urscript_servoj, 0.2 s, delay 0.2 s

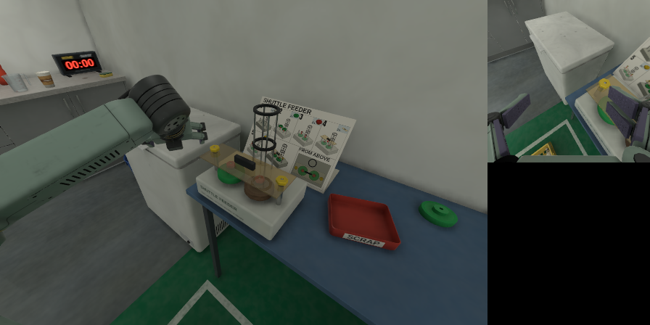R joints -66 105 61 123 104 82 -62, 752 0 237, 75 -1 -67, -1 -100 1, 120. Torso joints 619. Base. Camera 239 -27 513, 76 -25 -59, -31 -95 0
servoj([-1.1471, 1.8270, 1.0695, 2.1507, 1.8160, 1.4250, -1.0891])
rq_move(0)
set_torso([0.619])
set_base([0.000, 0.000, 0.0000])

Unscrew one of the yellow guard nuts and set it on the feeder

servoj([-1.1223, 1.8569, 1.0837, 2.1086, 1.7741, 1.4271, -0.9270])
rq_move(85)
set_base([0.001, 0.000, 0.0002])
